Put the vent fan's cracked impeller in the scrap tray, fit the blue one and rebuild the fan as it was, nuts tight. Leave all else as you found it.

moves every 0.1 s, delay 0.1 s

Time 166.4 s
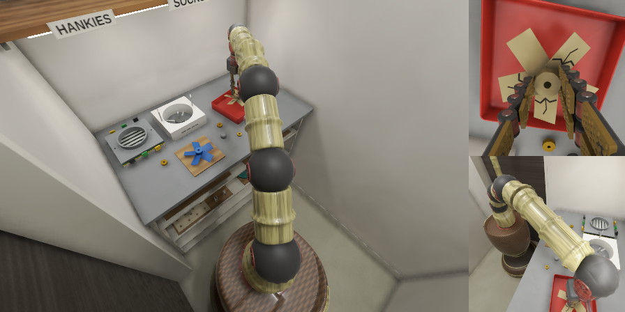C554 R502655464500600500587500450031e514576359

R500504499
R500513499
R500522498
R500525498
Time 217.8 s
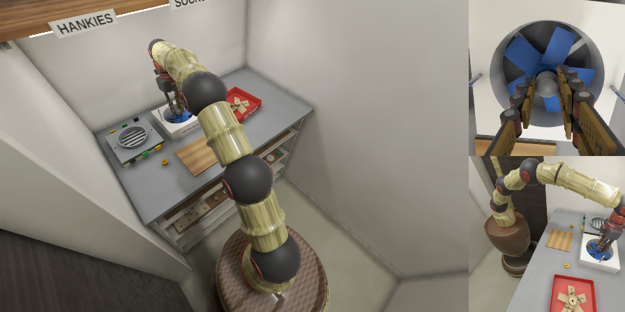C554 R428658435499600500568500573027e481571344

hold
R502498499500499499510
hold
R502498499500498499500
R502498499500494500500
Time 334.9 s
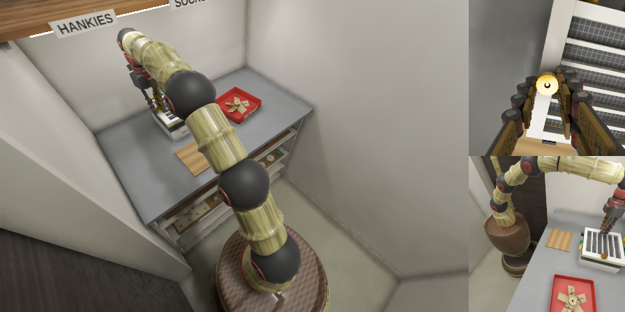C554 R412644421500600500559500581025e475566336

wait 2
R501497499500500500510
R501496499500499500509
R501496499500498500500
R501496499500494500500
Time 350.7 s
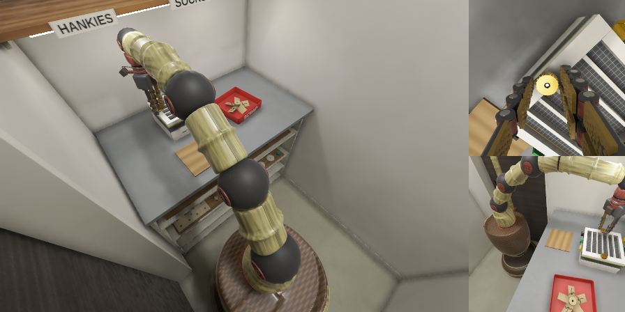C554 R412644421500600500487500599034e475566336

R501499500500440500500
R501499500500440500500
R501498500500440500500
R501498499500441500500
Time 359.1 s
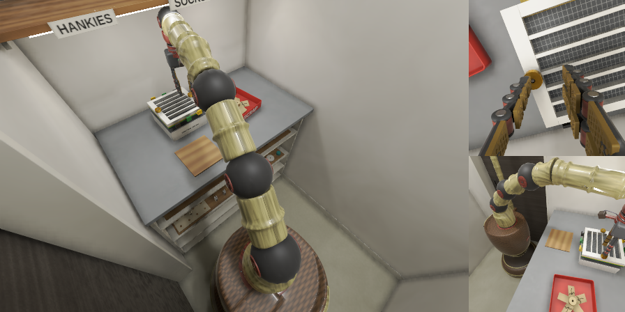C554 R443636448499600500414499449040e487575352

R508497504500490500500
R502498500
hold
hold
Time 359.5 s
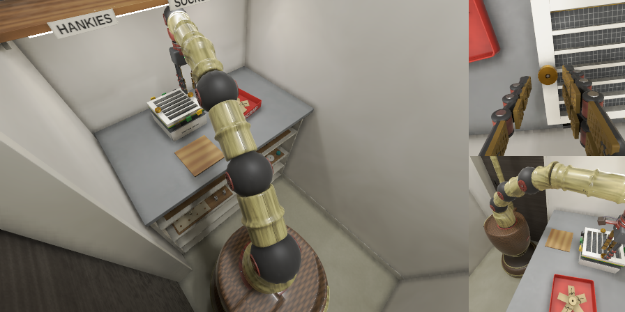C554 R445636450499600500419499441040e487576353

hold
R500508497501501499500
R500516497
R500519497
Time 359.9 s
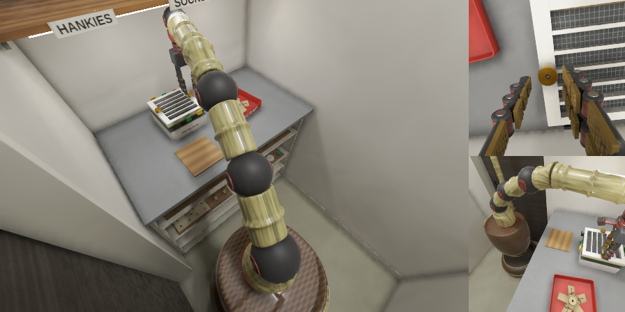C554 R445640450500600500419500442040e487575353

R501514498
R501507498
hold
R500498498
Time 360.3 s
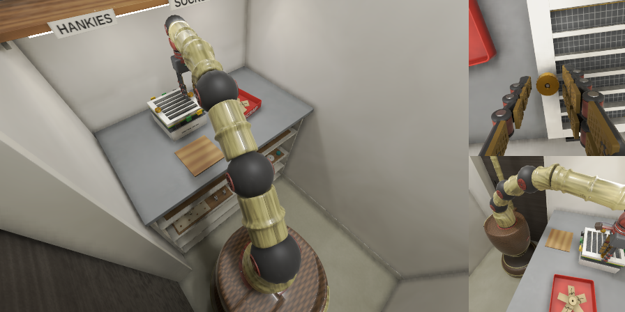C554 R445644449500600500419500442040e488575352

hold
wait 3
R499498497
hold
hold
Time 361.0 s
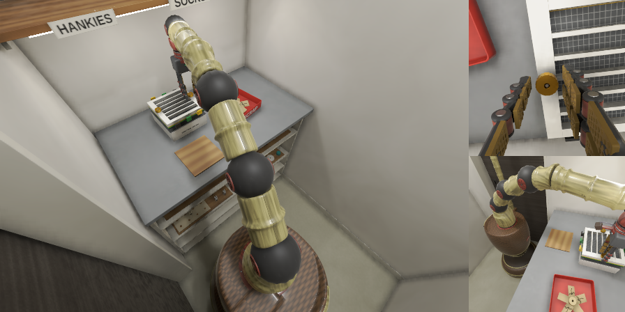C554 R445644449500600500419500442040e487575352

hold
R501499499500500500476
R501499499500501500500
hold
R501498498500501500500
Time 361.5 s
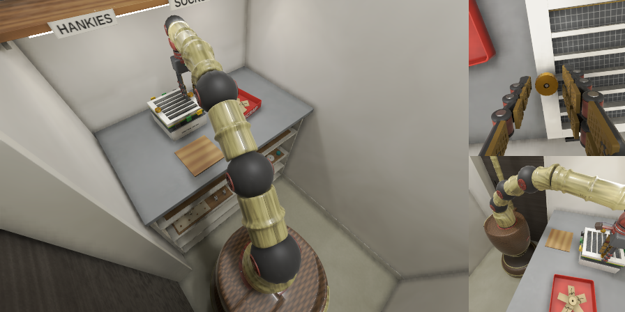C554 R445644449500600500418500443040e487575352

R501498498500502500500
R501498498500504500500
R500498498500509500500
R500498498500515500500
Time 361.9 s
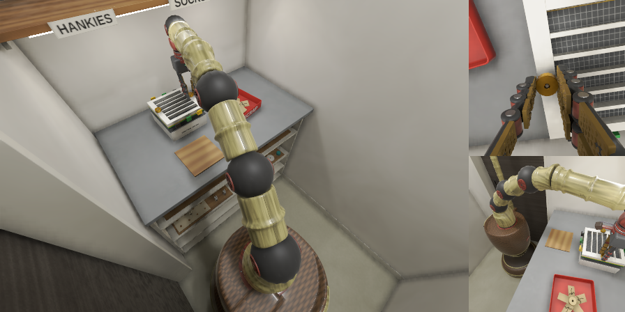C554 R445644449500600500416500446026e487575352

R500498499500520500500
R500498499500521500500
R501498499501521500500
R501498499501521500500
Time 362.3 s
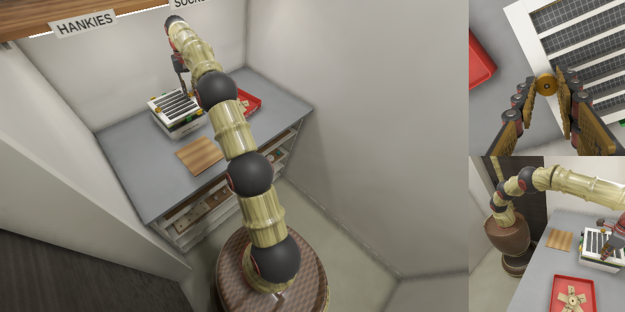C554 R445644449500600500404500473025e487576353

R501498499501521500500
R501498499500521500500
R501498499500521500500
R501498499501520500500
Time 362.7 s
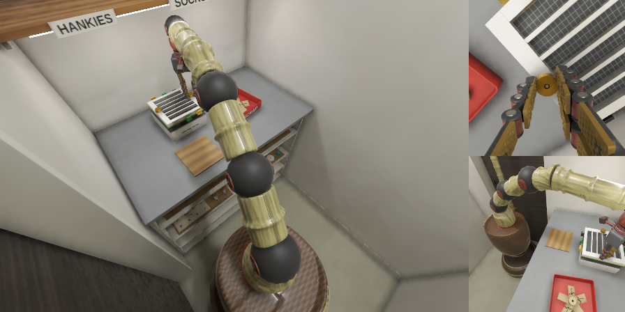C554 R445644449500600499400500501025e487576353

R501498499501516500500
R501498499501512500500
R501498498500500500500
R501498498500496500500
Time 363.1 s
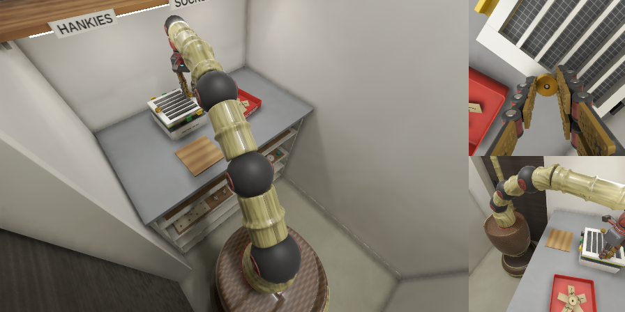C554 R445644449500600500401500515025e487575352

hold
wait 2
R501498499500499500519
hold
hold
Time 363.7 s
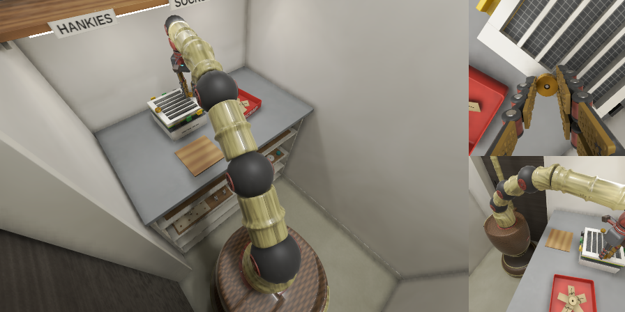C554 R445644449500600500401500512025e488576353

hold
R500499498
hold
hold
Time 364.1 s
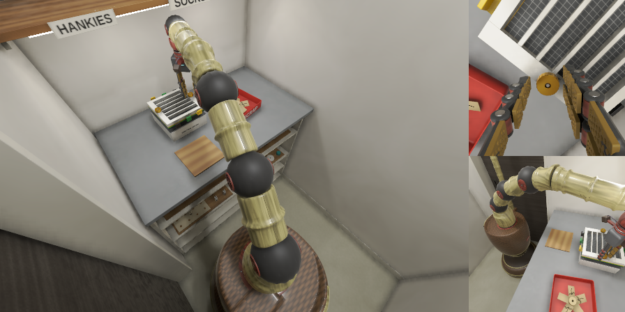C554 R445644449500600500401500512044e487576353

R500491497
R501482496
R504478489
R509483479
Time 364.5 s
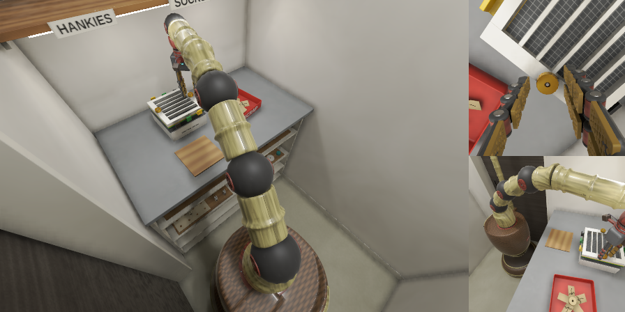C554 R445640449500600500401500512044e488573351

R515490466
R520494455
R523494449
R523492450
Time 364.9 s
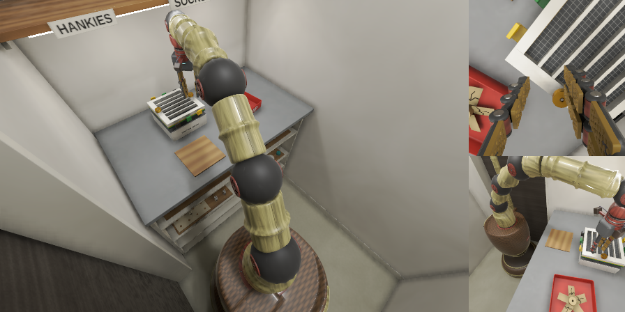C554 R451637435500600500401500512044e495556335

R518487460
R512482473
R506478486
R503478493
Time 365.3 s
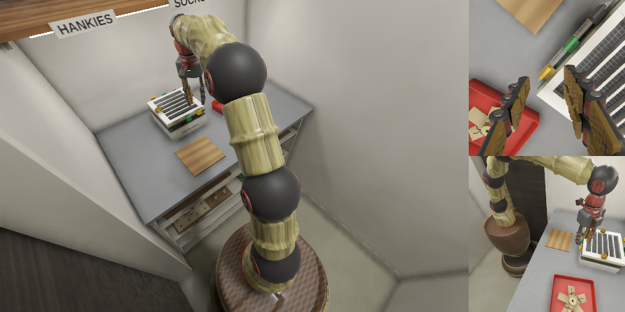C554 R457632421500600500401500512044e500546325

R501483496
R501490498
hold
hold
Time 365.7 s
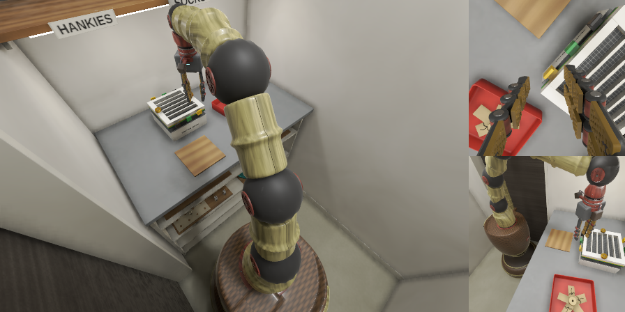C554 R458626420500600500401500512044e500546324

hold
hold
hold
hold
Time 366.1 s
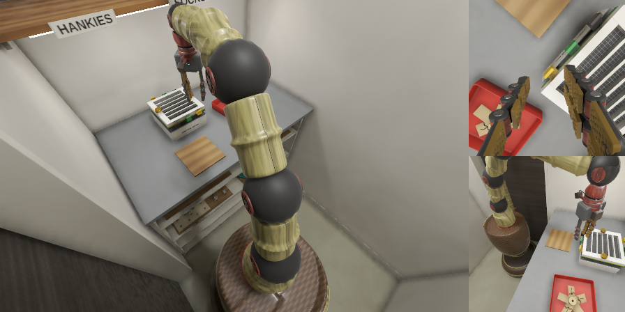C554 R458626420500600500401500512044e500546324

hold
hold
hold
hold
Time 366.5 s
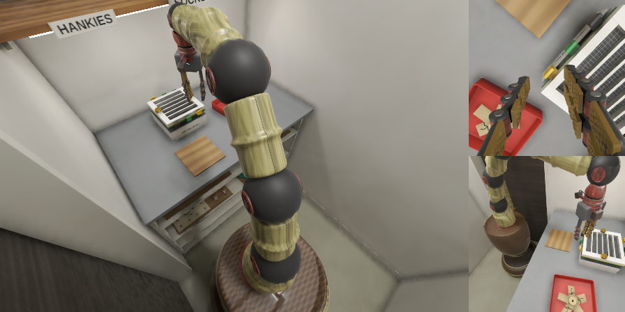C554 R458626420500600500401500512044e500546324

done
